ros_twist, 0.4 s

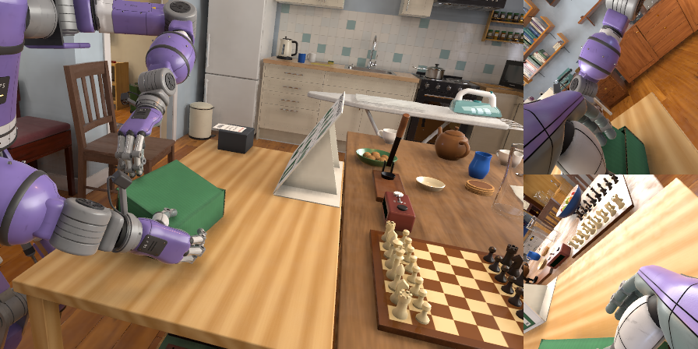R 594 -110 851, -14 96 -24, 90 2 -43, 50, tips 21 13 125, 21 78 125, 4 78 125, -12 78 122. L 429 -33 910, 14 -22 -97, -14 96 -24, 47, tips 15 -16 125, 21 -78 126, 4 -77 125, -12 -78 121. Base. Camera 879 -706 1230, -22 91 -36, 96 27 11

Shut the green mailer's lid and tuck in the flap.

right_twist: {linear: {x: 0.000, y: 0.000, z: 0.000}, angular: {x: 0.00, y: 0.00, z: 0.00}}
right_gripper: {position: 0.046}
right_thumb: {thumb_x: -0.017, thumb_y: 0.008, thumb_z: -0.002}
right_index: {index_x: 0.000, index_y: 0.000, index_z: 0.000}
right_middle: {middle_x: 0.000, middle_y: 0.000, middle_z: 0.000}
right_ring: {ring_x: 0.000, ring_y: 0.000, ring_z: 0.000}
left_twist: {linear: {x: 0.071, y: 0.046, z: 0.036}, angular: {x: 0.32, y: 0.14, z: 0.00}}
left_gripper: {position: 0.047}
left_thumb: {thumb_x: 0.000, thumb_y: 0.000, thumb_z: 0.000}
left_index: {index_x: 0.000, index_y: 0.000, index_z: 0.000}
left_middle: {middle_x: 0.000, middle_y: 0.000, middle_z: 0.000}
left_ring: {ring_x: 0.000, ring_y: 0.000, ring_z: 0.000}
cmd_vel: {linear: {x: 0.000, y: 0.000}, angular: {z: 0.000}}
